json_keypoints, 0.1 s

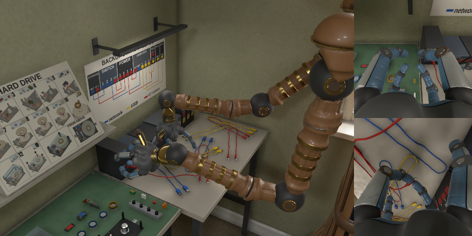R 720 94 63, -4 -5 -100, 78 -62 0, 4, tips 0 -14 161, 118 0 176, 0 10 161, -117 0 176. L 771 375 171, 90 -1 -44, 31 -71 64, 42, tips 0 31 179, 31 0 179, 0 -31 179, -31 0 179. Base. Camera -9 1240 1011, 45 -74 -49, -85 -52 0
{"right": {"points": [724.9, 99.9, 183.1, 710.7, 101.8, 63.4, 729.6, 86.7, 63.3], "thumb": [0.0, -13.5, 161.4], "index": [118.5, 0.2, 176.0], "middle": [0.1, 10.3, 161.1], "ring": [-117.5, 0.2, 176.4]}, "left": {"points": [663.4, 375.9, 223.9, 780.4, 352.7, 190.4, 761.3, 396.8, 150.7], "thumb": [0.0, 31.0, 178.8], "index": [31.0, 0.1, 178.8], "middle": [0.0, -31.0, 178.9], "ring": [-30.9, -0.2, 178.7]}, "base": [0.0, 0.0, 0.000]}

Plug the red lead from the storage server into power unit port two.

{"right": {"points": [705.6, 83.0, 194.8, 692.2, 88.2, 75.2, 702.7, 71.2, 75.0], "thumb": [0.0, -1.4, 151.7], "index": [116.5, 0.2, 177.0], "middle": [0.1, -9.3, 144.3], "ring": [-115.6, 0.2, 176.6]}, "left": {"points": [661.0, 372.7, 223.7, 778.0, 348.8, 190.1, 758.6, 392.2, 149.7], "thumb": [0.0, 31.1, 178.8], "index": [30.9, 0.1, 178.8], "middle": [0.0, -31.1, 178.9], "ring": [-31.0, -0.1, 178.7]}}
